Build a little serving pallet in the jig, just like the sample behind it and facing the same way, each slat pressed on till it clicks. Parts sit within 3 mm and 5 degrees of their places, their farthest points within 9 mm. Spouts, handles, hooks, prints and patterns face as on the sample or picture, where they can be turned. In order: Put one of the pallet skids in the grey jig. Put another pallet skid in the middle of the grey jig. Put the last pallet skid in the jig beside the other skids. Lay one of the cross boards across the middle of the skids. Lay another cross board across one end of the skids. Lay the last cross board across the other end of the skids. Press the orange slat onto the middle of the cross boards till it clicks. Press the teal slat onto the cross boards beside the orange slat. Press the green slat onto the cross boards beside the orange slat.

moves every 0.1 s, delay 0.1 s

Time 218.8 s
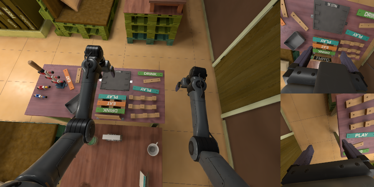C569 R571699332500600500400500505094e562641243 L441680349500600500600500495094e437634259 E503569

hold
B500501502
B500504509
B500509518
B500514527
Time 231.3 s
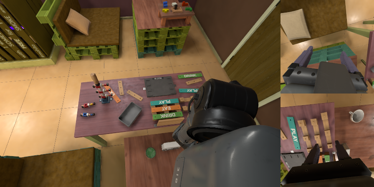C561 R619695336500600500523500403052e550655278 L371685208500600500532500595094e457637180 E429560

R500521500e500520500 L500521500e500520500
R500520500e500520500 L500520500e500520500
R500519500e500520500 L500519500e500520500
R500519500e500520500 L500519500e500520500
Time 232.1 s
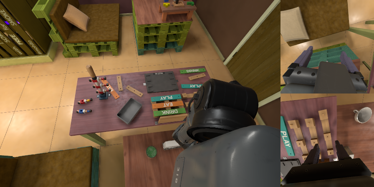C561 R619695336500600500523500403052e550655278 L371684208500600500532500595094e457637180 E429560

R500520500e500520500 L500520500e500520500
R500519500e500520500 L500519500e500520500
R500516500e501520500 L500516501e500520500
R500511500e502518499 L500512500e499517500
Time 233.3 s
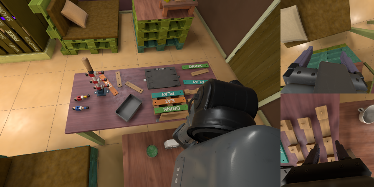C561 R618694335500600500523500403052e550654278 L371683208500600500532500595094e457636180 E429560

R500519500
R499522501
R500521500500500500462
R500515499
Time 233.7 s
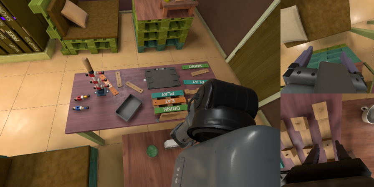C561 R618703335499600500523500403052e548654280 L371683208500600500532500595094e457636180 E429560

R500507500
R500503500
hold
hold
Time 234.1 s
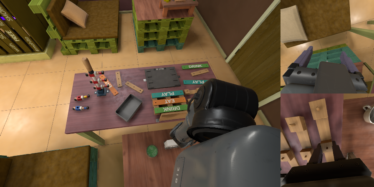C561 R618705335499600500523500403033e547654280 L371683208500600500532500595094e457636180 E429560

R500497500
R500490500
R500476501
R499466502
R493467506
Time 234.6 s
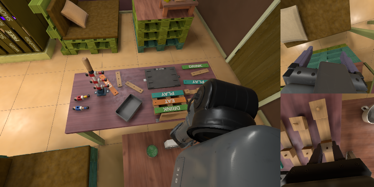C561 R618698335500600500523500403033e549654279 L371683208500600500532500595094e457636180 E429560

R484475511500501500500
R471487519
R461496526500502500500
R455500531
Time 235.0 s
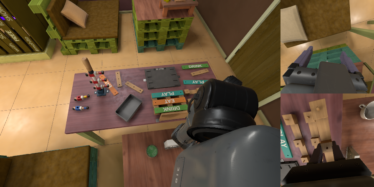C561 R609689342500600500522500402033e548654277 L372683208500600500532500595094e457636180 E429560

R453500533500502500500
R452500533
R451500533500502501500
R451500533
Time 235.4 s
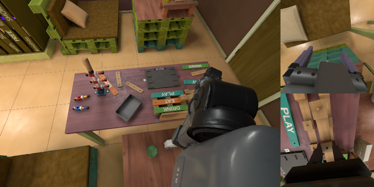C561 R588689356501600500519499402033e549654277 L372683208500600500532500595094e457636180 E429560

R452499534501502501500
R452499534
R452500534500502500500
R452500534500502500500
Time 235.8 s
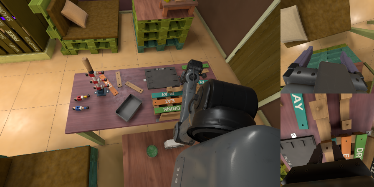C561 R566689370500600500516500401033e550654285 L372683208500600500532500595094e457636180 E429560

R454499533501502501500
R458500529
R466502524500501500500
R478506515500501500500
